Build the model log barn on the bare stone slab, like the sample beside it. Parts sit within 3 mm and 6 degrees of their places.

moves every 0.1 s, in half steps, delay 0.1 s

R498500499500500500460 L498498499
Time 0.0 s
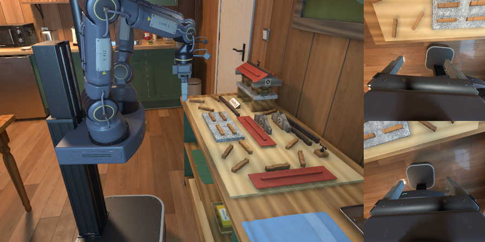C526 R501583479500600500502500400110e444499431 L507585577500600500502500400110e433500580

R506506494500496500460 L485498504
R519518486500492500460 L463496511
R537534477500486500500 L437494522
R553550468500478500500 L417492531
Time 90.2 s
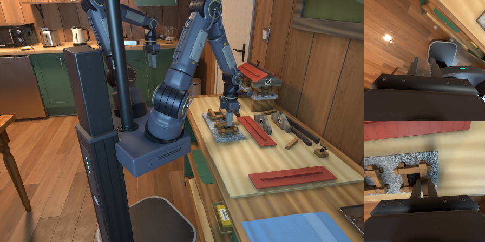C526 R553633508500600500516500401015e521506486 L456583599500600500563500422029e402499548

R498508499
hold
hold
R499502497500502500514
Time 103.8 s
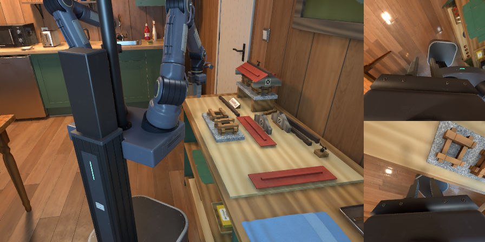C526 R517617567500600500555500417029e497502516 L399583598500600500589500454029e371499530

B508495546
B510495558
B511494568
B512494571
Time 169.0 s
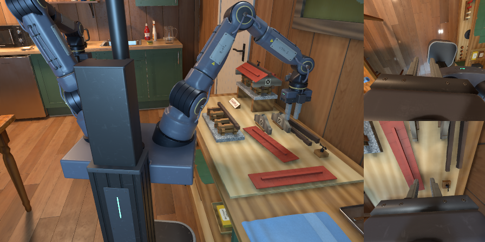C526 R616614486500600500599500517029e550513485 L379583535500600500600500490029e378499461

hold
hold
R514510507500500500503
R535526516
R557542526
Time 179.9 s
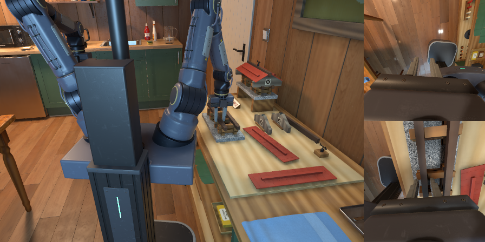C526 R544631518500600500599500517029e521503491 L379583535500600500600500490029e378499461

R504478498
R513462499
R541462504
R573472506
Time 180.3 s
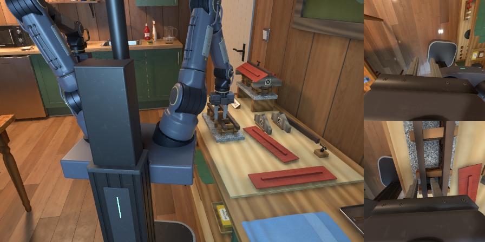C526 R546626518500600500599500517032e521500486 L379583535500600500600500490029e378499461

R596484507
R604494507
R610498509e539526538
R611500510
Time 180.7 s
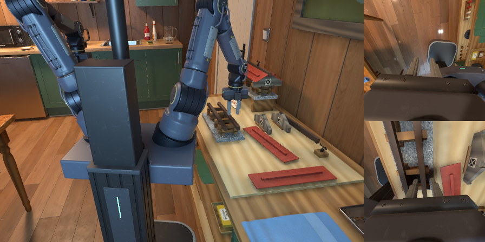C526 R566623520499600500599501516032e529504490 L379583535500600500600500490029e378499461

R607500509
R604500507
R590500506
R576500505
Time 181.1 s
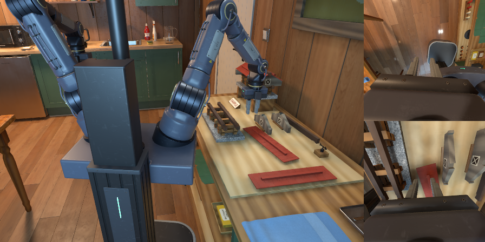C526 R588623522499600500599501517032e539512497 L379583535500600500600500490029e378499461

R560500504
R547502502
R532504502
R526504501
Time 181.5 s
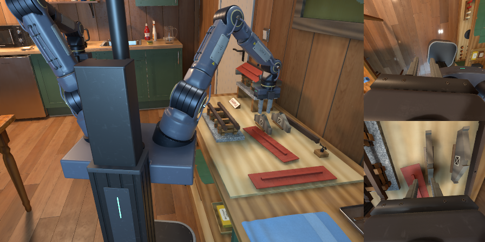C526 R600624523499600500599501517032e545517500 L379583535500600500600500490029e378499461

R517504500
R512504501
R504504501
R501504498
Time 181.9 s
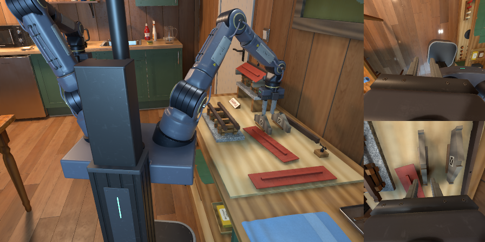C526 R604625524500600500599501517032e547519501 L379583535500600500600500490029e378499461

R499504497
hold
R498500499
R498500499
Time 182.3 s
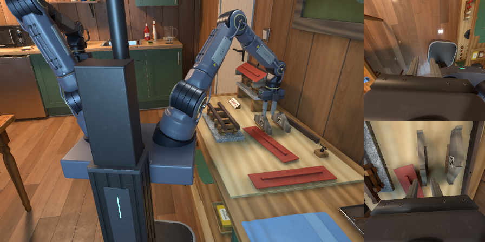C526 R604626524500600500599500517032e547519501 L379583535500600500600500490029e378499461

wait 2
R495502514
R492508530e492514526
R489526541
R490540537
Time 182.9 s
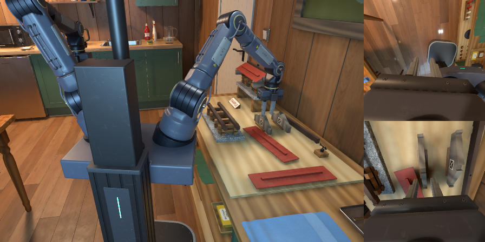C526 R603628528500600500599500517032e546522506 L379583535500600500600500490029e378499461

R494544523
R498536506
R498520499
R498506499501500498500
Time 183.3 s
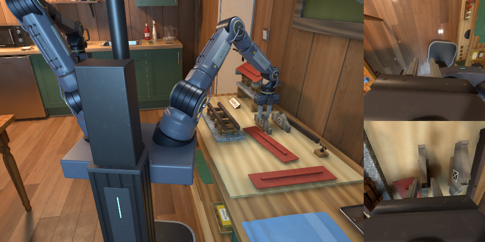C526 R602637532500600500599500516032e548527509 L379583535500600500600500490029e378499461

hold
R498498499500500500468
hold
hold
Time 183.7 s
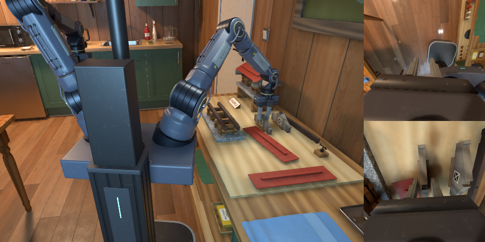C526 R602637533500600500599500516032e548527509 L379583535500600500600500490029e378499461

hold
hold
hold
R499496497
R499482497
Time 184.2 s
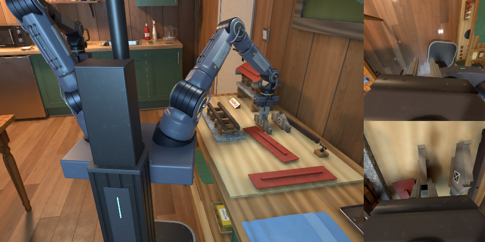C526 R602637533500600500599500516016e548527509 L379583535500600500600500490029e378499461

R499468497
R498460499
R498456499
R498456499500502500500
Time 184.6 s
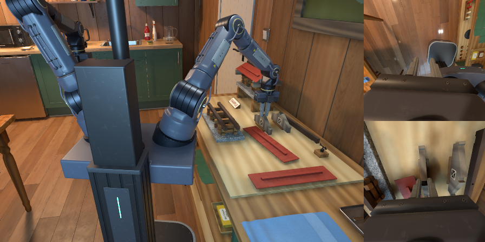C526 R602630532500600500599500516016e546523507 L379583535500600500600500490029e378499461

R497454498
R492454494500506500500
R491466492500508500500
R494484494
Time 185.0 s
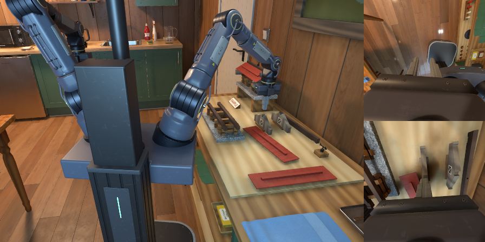C526 R601621532500600500599500513000e543518503 L379583535500600500600500490029e378499461

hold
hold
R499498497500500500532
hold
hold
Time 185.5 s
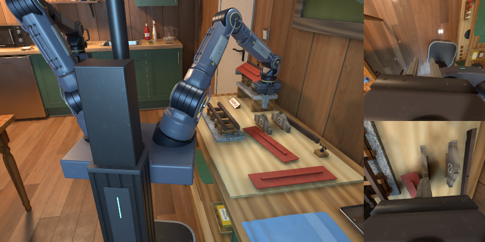C526 R601621531500600500599500512000e543518503 L379583535500600500600500490029e378499461

R498500499
hold
hold
hold
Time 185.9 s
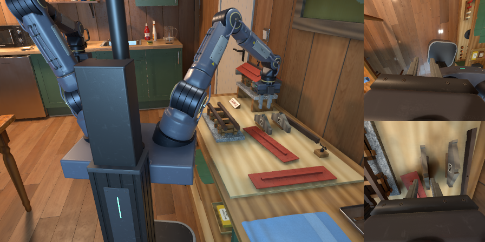C526 R601621531500600500599500512032e543518503 L379583535500600500600500490029e378499461

hold
R500508500500498500500
R505526503500494500500
R507544504500494500500
R506558502500496500500
R502558501
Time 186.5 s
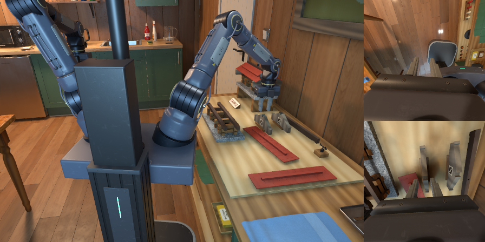C526 R602628532500600500599500515032e546523506 L379583535500600500600500490029e378499461

R500548500
R498532499
hold
hold
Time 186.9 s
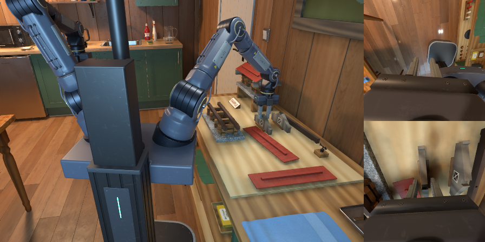C526 R602637533500600500599500516032e548527509 L379583535500600500600500490029e378499461

hold
R498498499500500500468
hold
hold
hold
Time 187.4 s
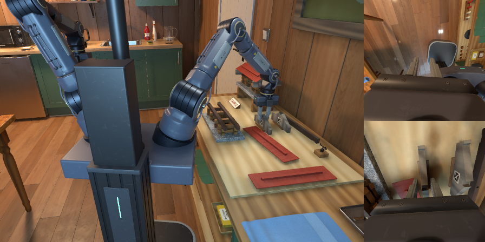C526 R602637533500600500599500516022e548526509 L379583535500600500600500490029e378499461

hold
hold
R499490497
R499476497
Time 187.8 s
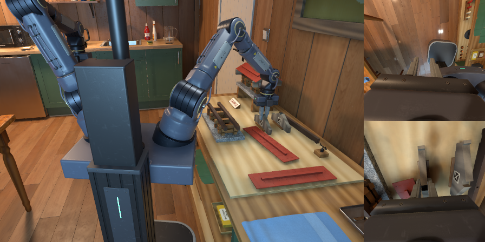C526 R602636533500600500599500516016e548526508 L379583535500600500600500490029e378499461

R501464498
R500456500
R498454499
R497456498
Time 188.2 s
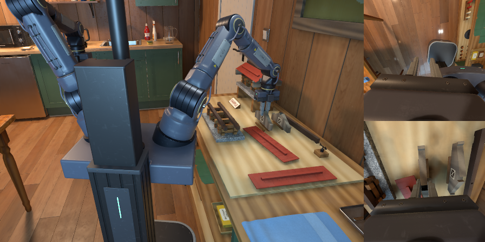C526 R602628533500600500599500516016e546522506 L379583535500600500600500490029e378499461

R494454494501504498500
R488450492500510500500e476474486
R483452486500516500500e473472487
R475460483500520500500
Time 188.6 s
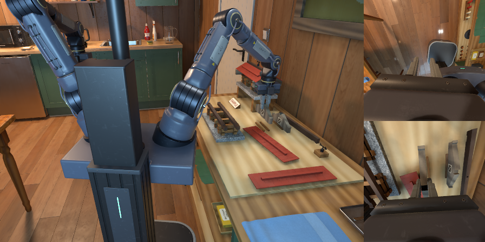C526 R600619531500600500600500509016e542517502 L379583535500600500600500490029e378499461

R470470480500526500500
R469478479500528500500
R467482478500530500500
R466488475500532500500
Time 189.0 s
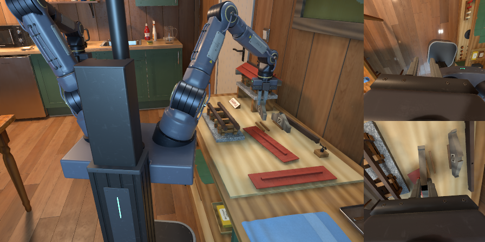C526 R594614527500600500599500489016e536511498 L379583535500600500600500490029e378499461

R463492473500536500500
R460494470500538500500
R459496472499536502500
R459496472499538502500
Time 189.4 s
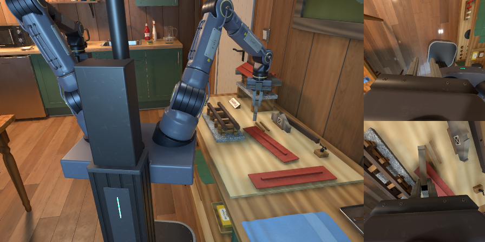C526 R586613522500600500593500464016e531506493 L379583535500600500600500490029e378499461

R459498472500538500500
R459498472500538500500e470482480
R458498469500538500500e471484483
R458498469500538500500e470484480
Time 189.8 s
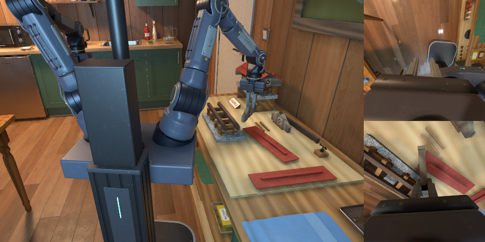C526 R577613516500600500579499439016e525502489 L379583535500600500600500490029e378499461

R458498469502538501500e471486478
R459498472500538500500e470488480
R460498473500538500500e468488483
R461498471500538500500
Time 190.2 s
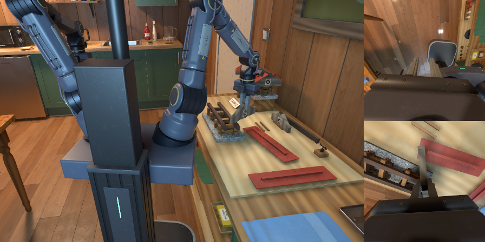C526 R569613510501600500559500419016e518499485 L379583535500600500600500490029e378499461

R461498471499536502500
R460498473499534502500
R464500475500532500500
R468500476500530500500
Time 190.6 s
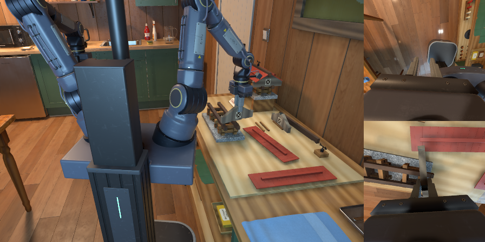C526 R561613505500600500537500407016e511498483 L379583535500600500600500490029e378499461

R475500480500526500500
R481500485500520500500
R485502487500514500500
R488502489500510500500
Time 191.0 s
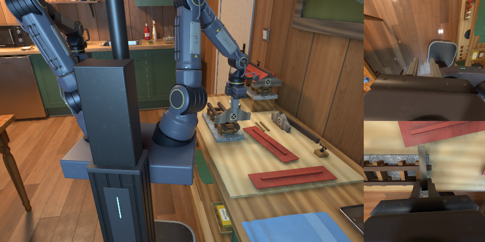C526 R556613502500600500522500402016e506498483 L379583535500600500600500490029e378499461

R488502492500508500500
R492500494500508500500
R496500495
R498502496
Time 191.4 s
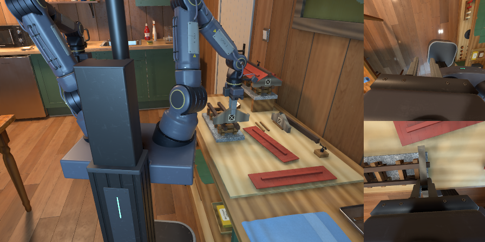C526 R554614501500600500517500401016e504498484 L379583535500600500600500490029e378499461

R499504497
R499504497500502500500
R499502497
hold
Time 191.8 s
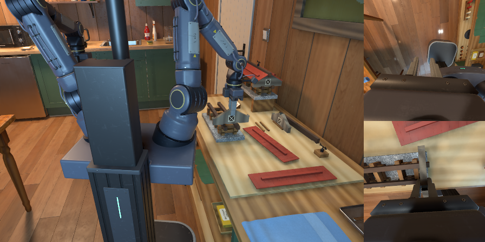C526 R554615500500600500516500401016e504498484 L379583535500600500600500490029e378499461

R500500500
hold
R501500498
hold
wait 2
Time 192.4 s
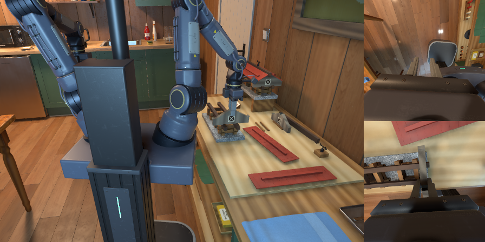C526 R554615501500600500516500401016e505498484 L379583535500600500600500490029e378499461

R503506499
R504512501
R506514499
R501512498
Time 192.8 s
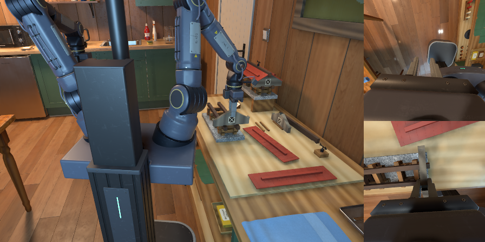C526 R555617501500600500516500401016e507498485 L379583535500600500600500490029e378499461

R499508497
R499504497
R501502498
hold
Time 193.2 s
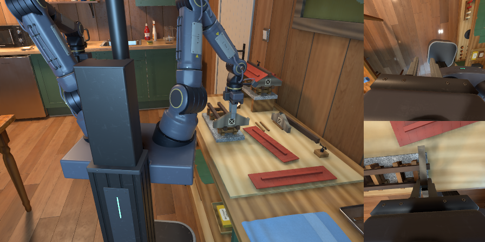C526 R555618501500600500516500401016e509499486 L379583535500600500600500490029e378499461

hold
R501500498500498500513
hold
hold
hold
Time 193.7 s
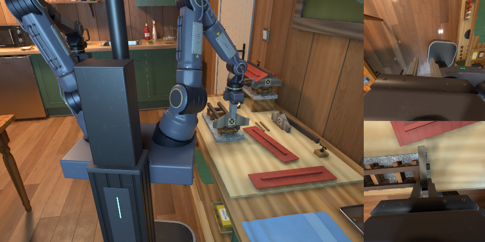C526 R555618501500600500517500401022e509499486 L379583535500600500600500490029e378499461

hold
hold
R498496499500500500503
R498478499
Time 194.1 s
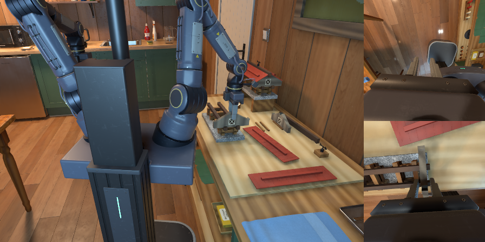C526 R555618501500600500517500401032e509499485 L379583535500600500600500490029e378499461

R504458501
R520454506500488500500
R538462511500476500500
R549478516502470501500
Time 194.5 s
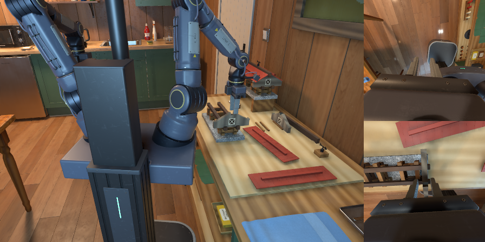C526 R559610502500600500525500403032e506497482 L379583535500600500600500490029e378499461

R554492520502466501500
R560502521500464500500
R563506521501462498500
R565508522501462498500
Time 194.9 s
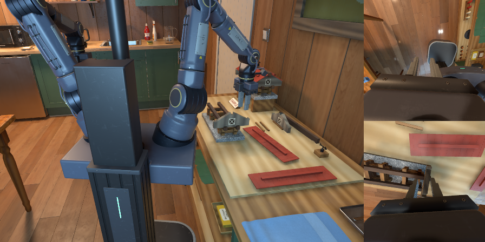C526 R571610507500600500549500413032e519499481 L379583535500600500600500490029e378499461

R564510524500462500500
R562512523500462500500
R564510524501460498500
R565510522501460498500
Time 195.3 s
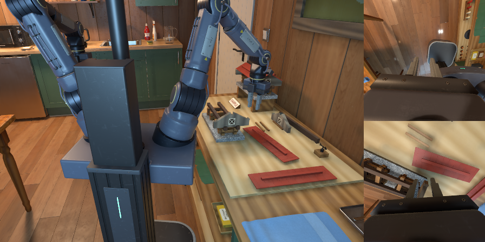C526 R584612512500600500571500430032e529503488 L379583535500600500600500490029e378499461

R563510521500460500500
R562510523500462500500
R564510524501460498500
R565510522501460498500
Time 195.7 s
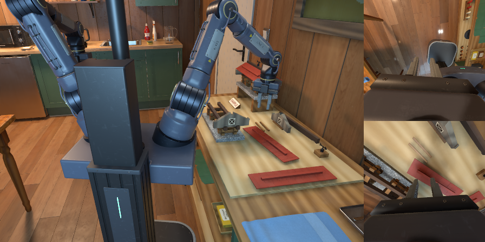C526 R598615517500600500589500453032e538510495 L379583535500600500600500490029e378499461

R563508521500462500500e541540528
R560508521500462500500e540540527
R562508523503460499500e541542521
R560510521501462498500
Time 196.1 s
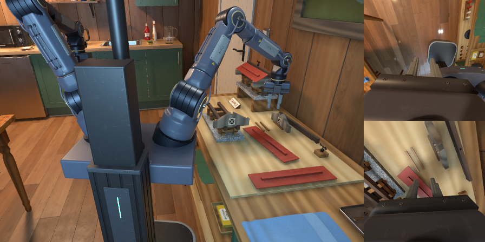C526 R611617522500600500598500481032e547519501 L379583535500600500600500490029e378499461

R560512521501464498500
R553512519501468498500
R548514515500470500500
R535514512500476500500
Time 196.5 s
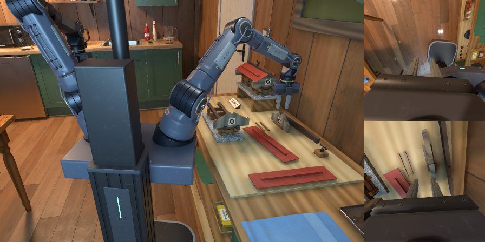C526 R623620527500600500600500505032e556529503 L379583535500600500600500490029e378499461

R528514509501482498500
R518514505501488498500
R514514505501492498500
R506516502500496500500
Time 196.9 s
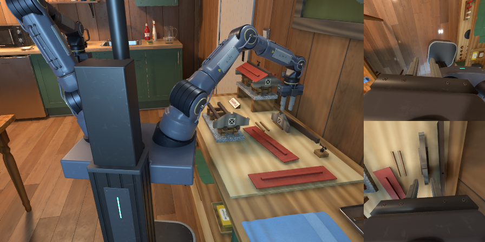C526 R628623528500600500599500515032e560534504 L379583535500600500600500490029e378499461

R502512501
R498508499
R498506499
R499504497
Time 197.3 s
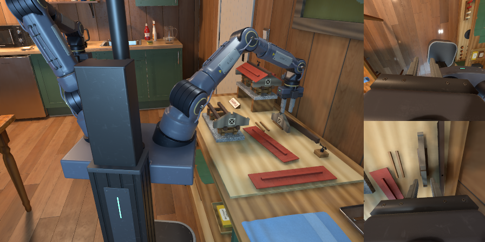C526 R628626529500600500599500516032e561536504 L379583535500600500600500490029e378499461

R499502497
R498500499
hold
hold
hold
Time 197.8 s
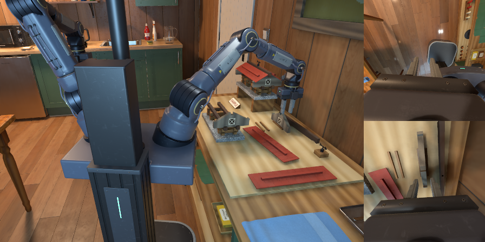C526 R628627529500600500599500516032e561536505 L379583535500600500600500490029e378499461

hold
hold
hold
R497496498
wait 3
R495502514
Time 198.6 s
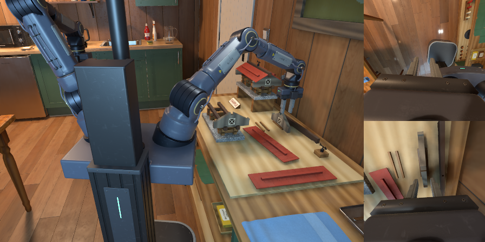C526 R628626529500600500599500516032e561536505 L379583535500600500600500490029e378499461

R493510529
R491528538
R492540533
R494542520
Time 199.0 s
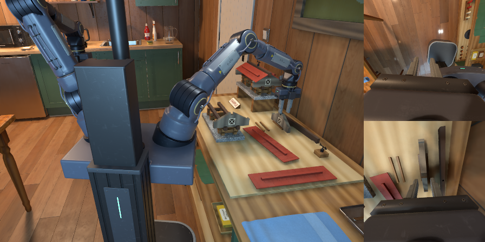C526 R627631535500600499599500516032e561540508 L379583535500600500600500490029e378499461

R496536507
R498520499
hold
hold
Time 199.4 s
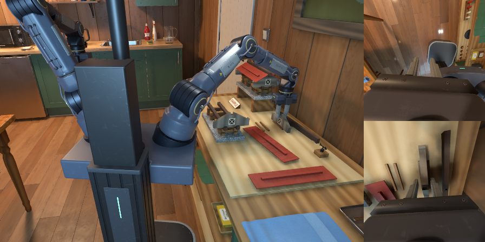C526 R626637537500600500599500516032e562543509 L379583535500600500600500490029e378499461

R499498497501500498468
hold
hold
R498496499
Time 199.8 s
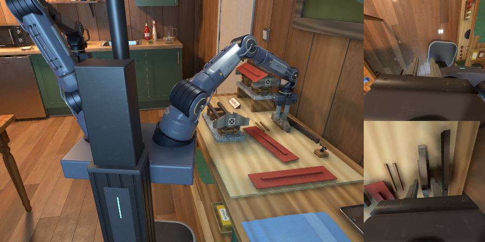C526 R627637537500600500599500516032e562543509 L379583535500600500600500490029e378499461

hold
hold
hold
hold
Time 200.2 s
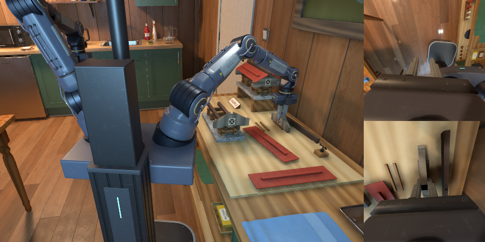C526 R626637537500600500599500516016e562543509 L379583535500600500600500490029e378499461

R498496499
R494482501500502500500
R489468502500504500500
R471464507500512500500
R458466513499522502500
